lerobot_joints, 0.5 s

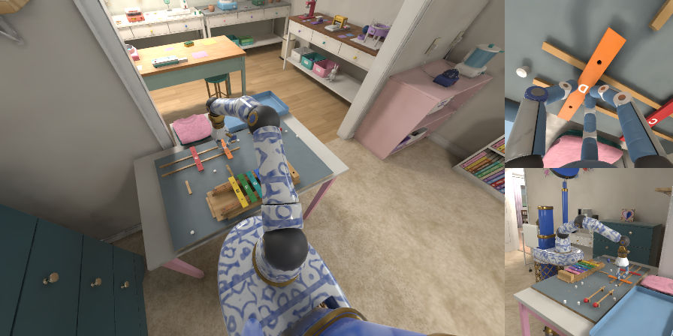R joints 23 63 40 63 -39 66 -73, 659 -38 38, 1 0 -100, 1 100 0, 14, tips 0 -27 147, 6 6 147, -6 6 147. Torso joints 463. Base. Camera 5 117 719, 53 -27 -80, -46 -89 0
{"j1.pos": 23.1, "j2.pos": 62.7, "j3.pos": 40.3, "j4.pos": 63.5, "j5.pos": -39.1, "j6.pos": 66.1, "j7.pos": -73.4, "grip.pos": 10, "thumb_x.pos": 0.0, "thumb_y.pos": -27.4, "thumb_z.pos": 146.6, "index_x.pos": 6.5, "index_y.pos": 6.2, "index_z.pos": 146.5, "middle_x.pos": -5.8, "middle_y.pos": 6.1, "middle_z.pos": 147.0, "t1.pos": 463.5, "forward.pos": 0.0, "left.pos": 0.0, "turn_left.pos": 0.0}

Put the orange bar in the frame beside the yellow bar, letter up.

{"j1.pos": 23.6, "j2.pos": 60.5, "j3.pos": 40.9, "j4.pos": 63.7, "j5.pos": -38.0, "j6.pos": 68.0, "j7.pos": -73.8, "grip.pos": 0, "thumb_x.pos": 0.0, "thumb_y.pos": -17.4, "thumb_z.pos": 143.4, "index_x.pos": -2.0, "index_y.pos": -1.1, "index_z.pos": 140.8, "middle_x.pos": 3.7, "middle_y.pos": -2.7, "middle_z.pos": 140.0, "t1.pos": 463.5, "forward.pos": 0.0, "left.pos": 0.0, "turn_left.pos": 0.0}
